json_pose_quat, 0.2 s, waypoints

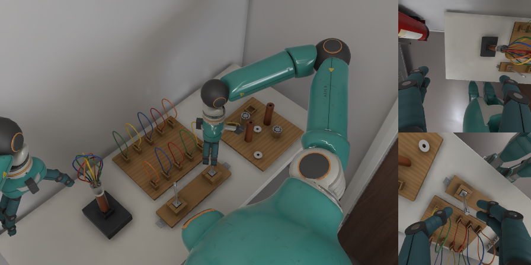R 354 -249 144, -4 6 -100, -59 80 7, 44, tips 0 -31 145, 12 30 147, -12 30 146. L 430 209 352, 2 1 -100, 0 -100 -1, 126, tips 0 75 145, 12 -74 147, -12 -74 147. Base. Camera -105 275 1155, 42 -43 -80, -72 -70 0
{"right": {"position": [0.354, -0.249, 0.144], "rotation": [0.008, 0.312, -0.949, -0.033], "gripper": 0.044, "thumb": [0.000, -0.031, 0.145], "index": [0.012, 0.030, 0.147], "middle": [-0.012, 0.030, 0.146]}, "left": {"position": [0.430, 0.209, 0.352], "rotation": [0.004, -1.000, 0.000, -0.008], "gripper": 0.126, "thumb": [0.000, 0.075, 0.145], "index": [0.012, -0.074, 0.147], "middle": [-0.012, -0.074, 0.147]}, "base": [0.000, 0.000, 0.000]}

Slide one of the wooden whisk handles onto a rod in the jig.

{"right": {"position": [0.354, -0.262, 0.182], "rotation": [0.007, 0.312, -0.950, -0.031]}}
